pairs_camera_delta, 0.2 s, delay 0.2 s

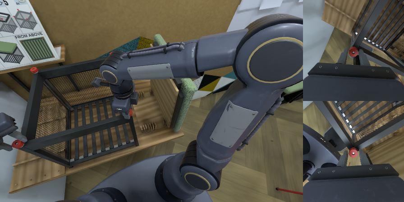R -91 41 550, 0 58 82, 15 -81 57, 35. L -467 144 477, 0 58 82, 74 -55 39, 35. Base. Camera 880, 0 -58 -82

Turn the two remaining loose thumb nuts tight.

R: position x=-1 y=+0 z=+0 rotation rx=-0.1 ry=-27.9 rz=-39.6 | L: position x=+0 y=+1 z=+1 rotation rx=-0.1 ry=-29.1 rz=-41.3
